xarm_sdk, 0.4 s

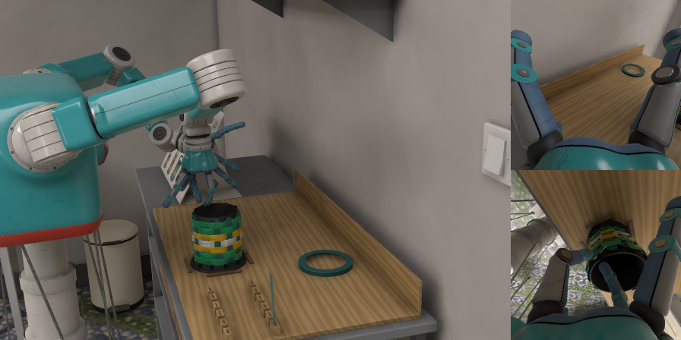R 367 -68 971, 0 0 -100, 27 -96 0, 17, tips 0 -15 123, 96 0 108, 0 16 123, -96 0 109. L 511 141 1012, 70 -70 -14, -43 -57 70, 126, tips 0 94 109, 92 0 111, 0 -94 110, -95 0 109. Base. Camera -1 -1533 1492, 31 91 -29, 94 -34 -4
right.set_servo_cartesian([366.8, -67.9, 971.4, 179.8, -0.1, 15.9])
right.set_gripper_position(117)
right.move_thumb(0.0, -15.0, 123.1)
right.move_index(96.5, 0.0, 108.3)
right.move_middle(0.0, 15.8, 122.9)
right.move_ring(-95.7, 0.0, 109.1)
left.set_servo_cartesian([510.6, 141.2, 1012.1, 101.7, -44.7, 36.5])
left.set_gripper_position(850)
left.move_thumb(0.0, 93.8, 108.7)
left.move_index(92.1, 0.0, 110.5)
left.move_middle(0.0, -93.7, 109.5)
left.move_ring(-94.6, 0.0, 109.0)
base.move(0.0, 0.0, 0.0)

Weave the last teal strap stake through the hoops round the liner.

right.set_servo_cartesian([367.9, -87.5, 995.8, 179.9, 0.0, 10.5])
right.set_gripper_position(116)
right.move_thumb(0.0, -16.0, 123.1)
right.move_middle(0.0, 15.5, 122.9)
right.move_ring(-96.1, 0.0, 108.9)
left.set_servo_cartesian([510.6, 141.1, 1012.1, 101.7, -44.7, 36.5])
left.move_thumb(0.0, 93.3, 108.8)
left.move_index(93.8, 0.0, 109.2)
left.move_middle(0.0, -94.0, 109.2)
left.move_ring(-94.0, 0.0, 109.0)
